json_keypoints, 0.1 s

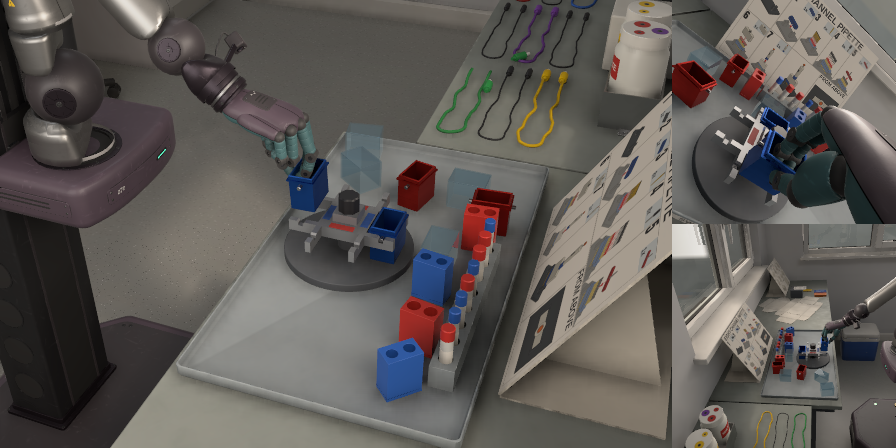R 445 -9 124, 25 0 -97, 97 0 25, 0, tips 15 40 124, 24 53 125, 7 53 125, -10 43 56, -22 42 51. Base. Camera 882 -968 778, -30 76 -58, 93 36 -1
{"arm": {"points": [414.5, -9.9, 239.6, 435.4, -9.5, 121.0, 454.7, -9.4, 126.1], "thumb": [15.5, 40.0, 123.9], "index": [23.8, 53.3, 124.9], "middle": [6.8, 53.1, 125.3], "ring": [-9.9, 43.1, 55.9], "little": [-22.0, 41.9, 50.8]}, "base": [0.0, 0.0, 0.000]}

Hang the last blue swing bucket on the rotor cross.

{"arm": {"points": [418.5, -9.9, 237.2, 435.3, -10.5, 117.9, 454.8, -10.4, 122.4], "thumb": [17.2, 52.8, 119.4], "index": [22.4, 46.7, 122.2], "middle": [5.8, 45.5, 121.4], "ring": [-10.1, 43.0, 55.8], "little": [-21.5, 41.5, 51.1]}, "base": [0.0, 0.1, 0.000]}
